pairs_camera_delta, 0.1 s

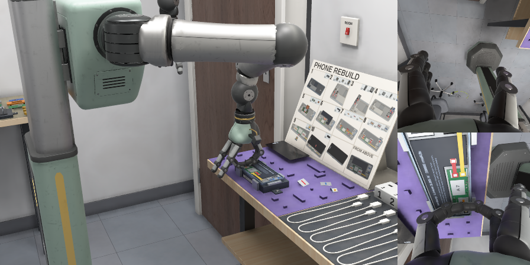R 139 104 1485, 3 94 34, -92 16 -36, 0, tips 0 -7 126, 23 92 138, 0 4 128, -23 91 138. L -97 -243 1800, 4 94 34, 40 29 -87, 126, tips 0 76 145, 23 -74 147, 0 -74 147, -23 -74 147. Base. Camera 632, -4 -94 -34

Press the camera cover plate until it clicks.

R: position x=+0 y=-2 z=-2 rotation rx=-0.1 ry=+0.0 rz=+0.1 thumb thumb_x=+0 thumb_y=+19 thumb_z=-13 index index_x=+0 index_y=-3 index_z=+2 middle middle_x=+0 middle_y=-30 middle_z=-26 ring ring_x=+0 ring_y=-4 ring_z=+3 | L: position x=+1 y=+0 z=+1 rotation rx=+0.0 ry=+0.0 rz=+0.1 | base forward=+0 left=+0 turn_left=+0.0
